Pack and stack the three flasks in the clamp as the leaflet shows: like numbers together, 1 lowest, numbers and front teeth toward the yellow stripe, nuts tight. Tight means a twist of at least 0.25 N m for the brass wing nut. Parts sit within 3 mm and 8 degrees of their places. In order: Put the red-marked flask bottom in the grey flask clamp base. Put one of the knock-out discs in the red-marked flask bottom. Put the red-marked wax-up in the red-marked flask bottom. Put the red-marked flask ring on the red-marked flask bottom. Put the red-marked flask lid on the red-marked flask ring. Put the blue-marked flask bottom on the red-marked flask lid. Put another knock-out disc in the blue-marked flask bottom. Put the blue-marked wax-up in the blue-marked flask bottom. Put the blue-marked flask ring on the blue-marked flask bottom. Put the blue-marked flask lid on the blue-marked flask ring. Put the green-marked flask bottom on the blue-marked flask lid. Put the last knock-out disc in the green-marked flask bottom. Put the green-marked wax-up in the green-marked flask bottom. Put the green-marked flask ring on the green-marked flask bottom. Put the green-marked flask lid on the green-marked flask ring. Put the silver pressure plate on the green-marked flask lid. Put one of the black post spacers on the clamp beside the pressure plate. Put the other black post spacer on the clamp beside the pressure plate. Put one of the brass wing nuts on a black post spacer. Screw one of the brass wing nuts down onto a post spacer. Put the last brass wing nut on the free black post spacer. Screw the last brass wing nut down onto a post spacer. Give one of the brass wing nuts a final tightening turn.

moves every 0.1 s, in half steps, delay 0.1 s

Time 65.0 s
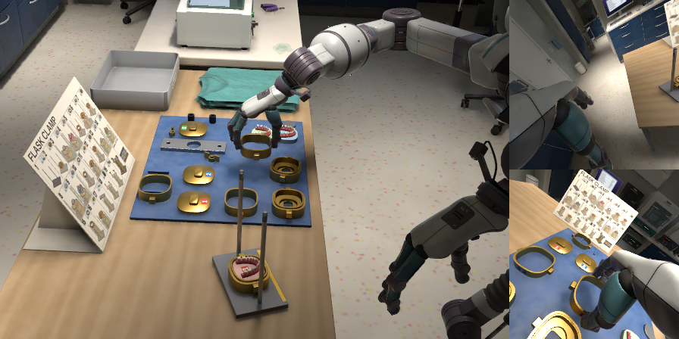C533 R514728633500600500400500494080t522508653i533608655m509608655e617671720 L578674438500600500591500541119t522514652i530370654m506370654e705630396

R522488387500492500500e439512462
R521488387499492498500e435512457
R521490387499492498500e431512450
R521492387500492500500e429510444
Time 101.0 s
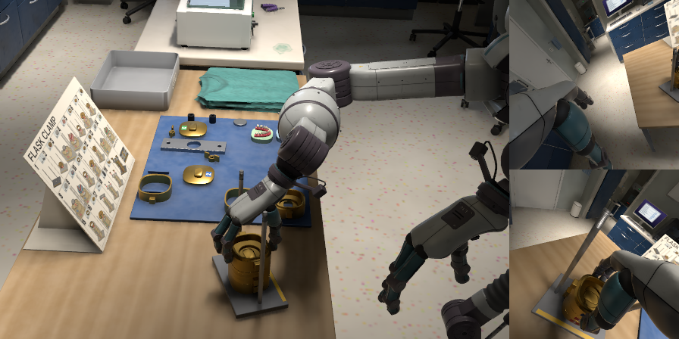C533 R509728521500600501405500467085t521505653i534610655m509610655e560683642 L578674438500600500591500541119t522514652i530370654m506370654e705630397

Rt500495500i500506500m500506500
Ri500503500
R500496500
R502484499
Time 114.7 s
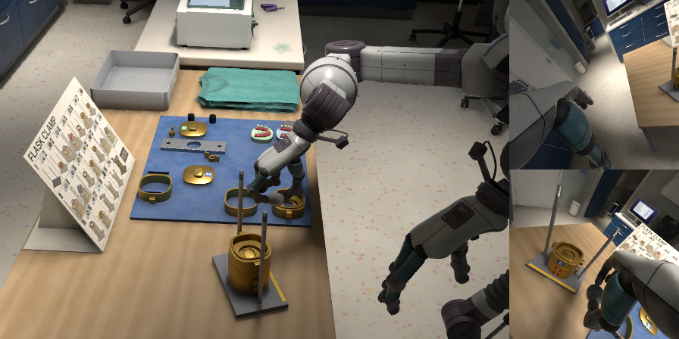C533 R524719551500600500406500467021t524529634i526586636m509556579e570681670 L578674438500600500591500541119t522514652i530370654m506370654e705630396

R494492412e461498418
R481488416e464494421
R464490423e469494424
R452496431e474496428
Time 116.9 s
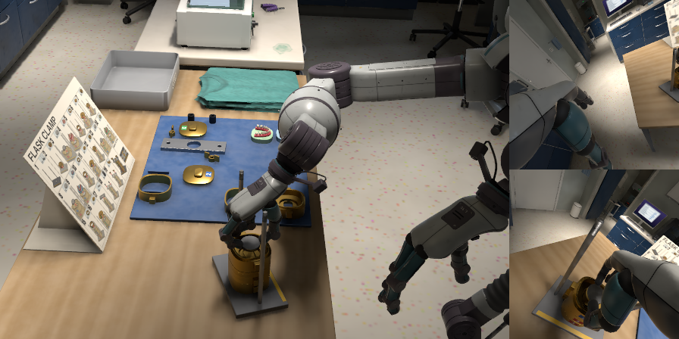C533 R509726521500600500405500468021t524529634i526586636m509556579e560684642 L578674438500600500591500541119t522514652i530370654m506370654e705630397

R500510500
R500508500
R500500500
hold
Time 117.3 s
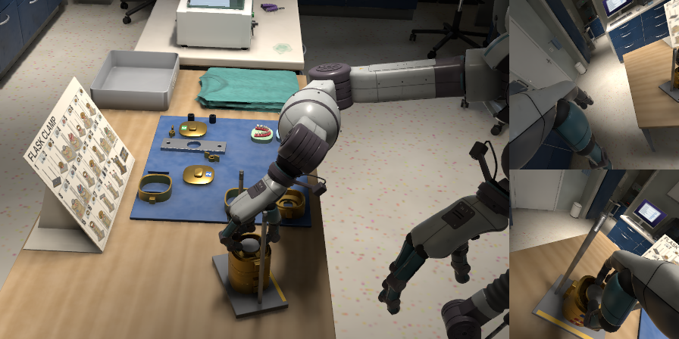C533 R509727521500600500405500468021t524529634i526586636m509556579e560685642 L578674438500600500591500541119t522514652i530370654m506370654e705630397

R500500500
hold
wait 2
Rt501510497i501490496m500500499
Rt501504499i501495499
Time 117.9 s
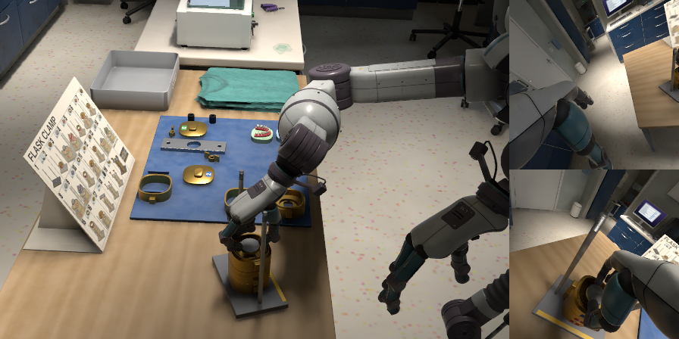C533 R509727521500600500405500468021t524529634i526586636m509556579e560685642 L578674438500600500591500541119t522514652i530370654m506370654e705630397

Rt500499500i501500500m500500501
Ri500501500m500500501
Rt500499500
Rt500498500i499502500
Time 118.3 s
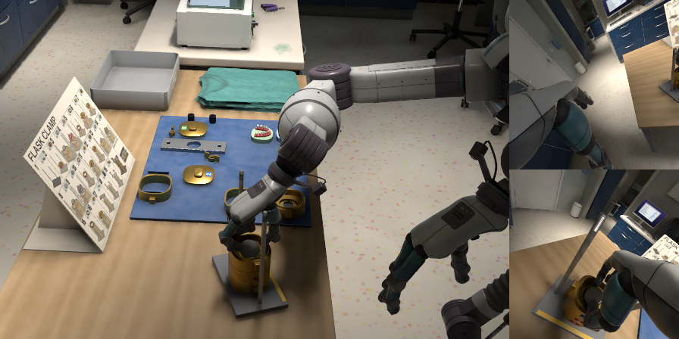C533 R509727521500600500405500468022t524529634i526586636m509556580e560685642 L578674438500600500591500541119t522514652i530370654m506370654e705630397

Rt500498500i500502500
Rt500497500i500502500
hold
R500488500i500502500
R500472500
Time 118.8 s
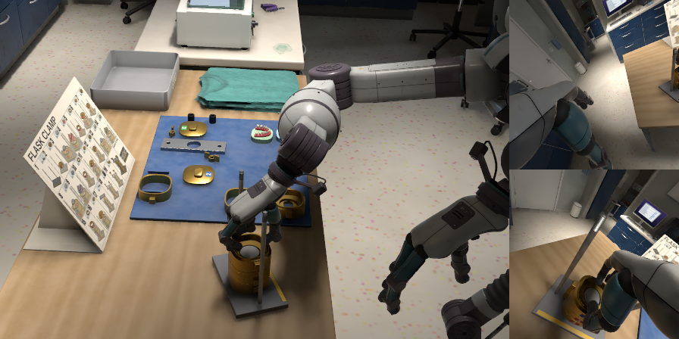C533 R509726521500600500405500468025t524526633i525588636m509556580e560685642 L578674438500600500591500541119t522514652i530370654m506370654e705630397

R500456500t500501500m500499503
R502448499m500499507
R502460499t500502500m500498509
R500482500m500500509
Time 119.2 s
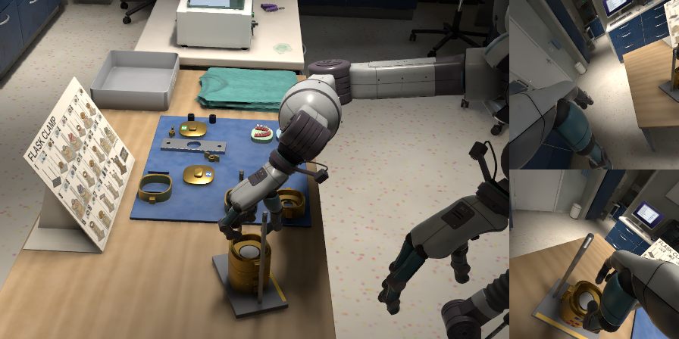C533 R509718521500600500405500468024t524527633i526589636m509554584e560682642 L578674438500600500591500541119t522514652i530370654m506370654e705630397

Rm500500506
Rm500501504
R500500500
hold
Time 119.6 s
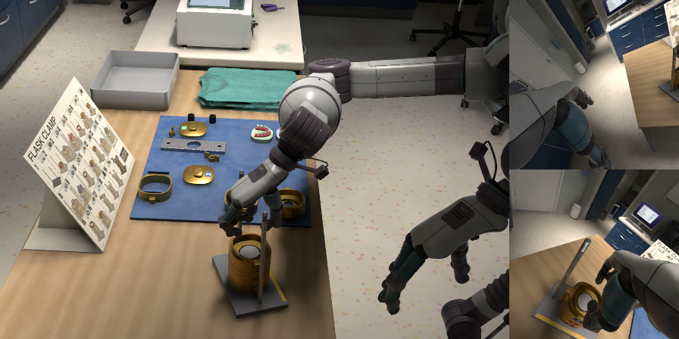C533 R509717521500600500405500468023t524528634i526589636m509554592e559681642 L578674438500600500591500541119t522514652i530370654m506370654e705630397

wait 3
Rt500499502i499502503
Rt500491511i497512513
Rt499477519i496527518
Rt501465517i497531514
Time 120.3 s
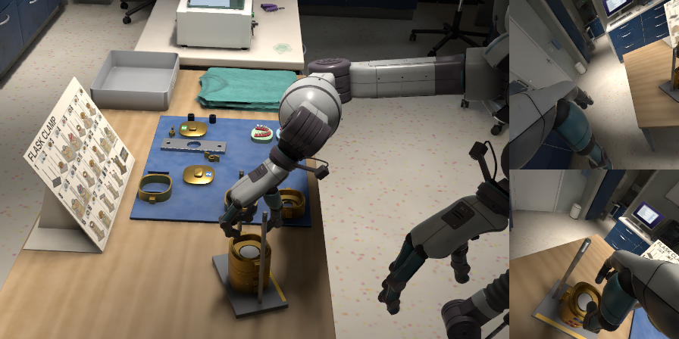C533 R509717521500600500405500468039t524519644i522602649m509555592e559681642 L578674438500600500591500541119t522514652i530370654m506370654e705630397

Rt500467508i499524505
Rt498480500
Rt497492498i501506499
hold
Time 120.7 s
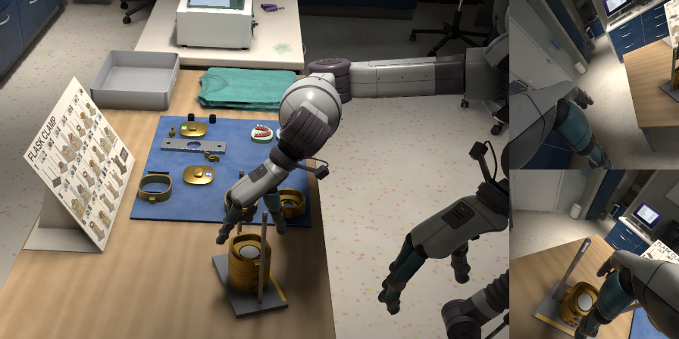C533 R509717521500600500405500468083t523487652i521627654m509555592e559681642 L578674438500600500591500541119t522514652i530370654m506370654e705630397

Rt499502500i500499500
R513494509t499505501i499496501
R531484520t499508501i499493501e503488524
R550480535t500510501i500493500e508488541
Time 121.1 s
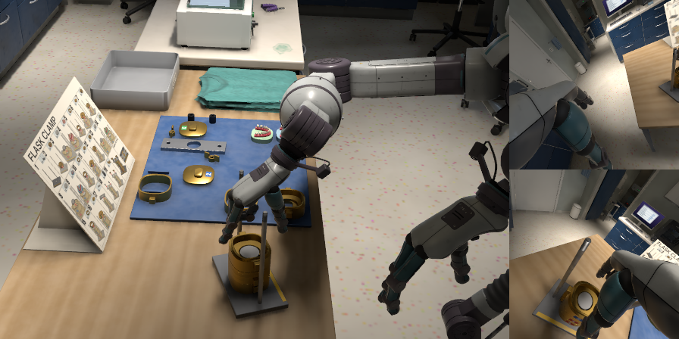C533 R512716523500600500405500467076t521491653i521620655m509555592e560680644 L578674438500600500591500541119t522514652i530370654m506370654e705630397

R561484549501502502500t500511500i500492499e514494554
R566490562t500511500e521502565
R565494570500504500500t500511500i500495499e526502572
R555496578t500511500i500493500e531504574
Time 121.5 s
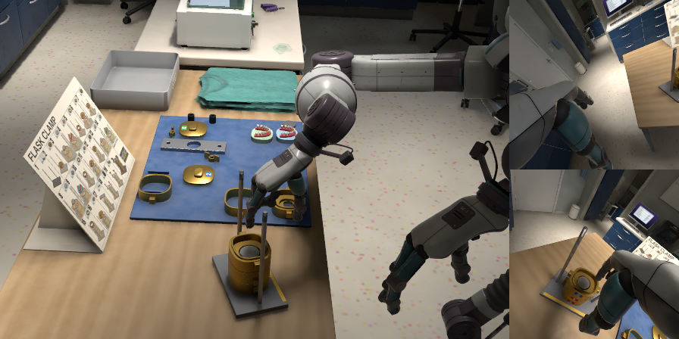C533 R525713534498600499405498469058t522505653i521612655m509555592e564679657 L578674438500600500591500541119t522514652i530370654m506370654e706630397

R546500582502504499500t500512500i500490500e534502580
R534502594502504499500t500511500i500489500e541500588
R529502604500504500500t500510500i500489500e552498597
R522502615499506498500t500509500i500489500e563496604
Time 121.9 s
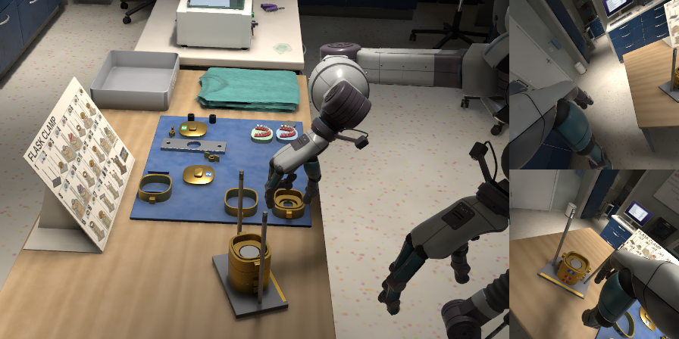C533 R532713553497600499404497471038t522518653i521599655m509555592e572680675 L578674438500600500591500541119t522514652i530370654m506370654e706630397

R517502618500506500500t500509500i501489500e571494604
R513506619502506499500t500509500i501489500e577494602
R512508617502506499500t500509500i501489500e582490599
R508506617500506500500t500509500i501489500e589488596
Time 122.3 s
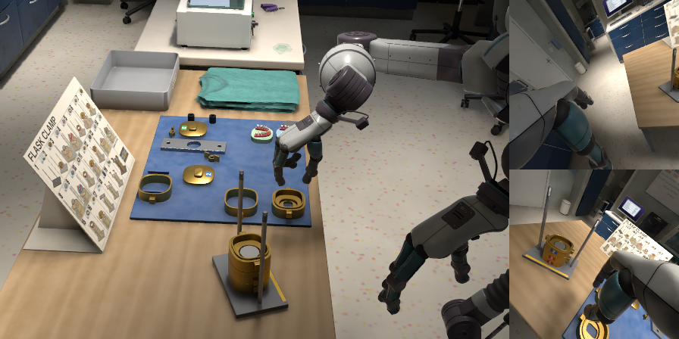C533 R535714577497600499403497475021t521528653i523586655m509555592e588679696 L578674438500600500591500541119t522514652i530370654m506370654e706630397

R508506617500506500500t500509500i501494500e594486591
R508506619500506500500t500503500i501495500e599482585
R508508619500506500500t500504500i500498500e603478580
R506510619500506500500t500501499i500496499e608478574
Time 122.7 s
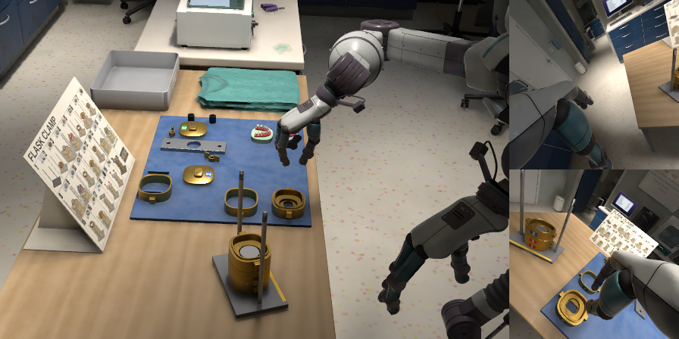C533 R537715598496600499402496479011t522535653i524579655m509555592e602676710 L578674438500600500591500541119t522514652i530370654m506370654e706630397

R506508619500506500500t500500499i500499500e609474565
R510512616500506500500t500501500i500501500e612472560
R510512616501508502500t500501500i500501500e609468551
R510514618501508502500
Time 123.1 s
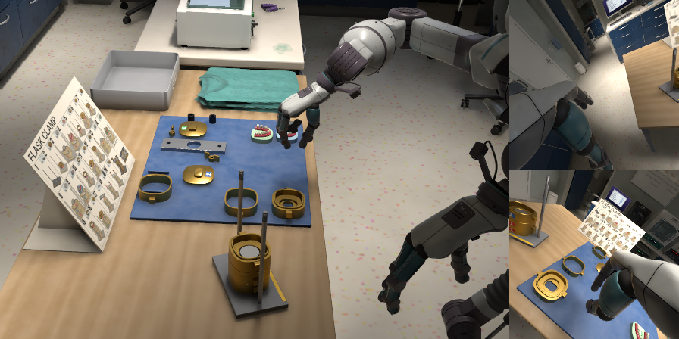C533 R538717622496600499402496483009t522536653i524578655m509555592e625671724 L578674438500600500591500541119t522514652i530370654m506370654e706630397

R510516618500506500500
R512516617500506500500
R512516616501506502500
R512516616501508502500
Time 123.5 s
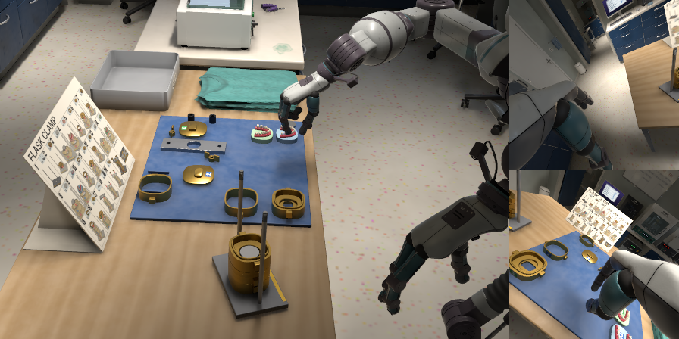C533 R540721649495600499401495488008t522537653i524578654m509555592e652663733 L578674438500600500591500541119t522514652i530370654m506370654e706630397

R510518616501508502500
R510518616501506502500
R510520616500506500500
R510526610499506502500
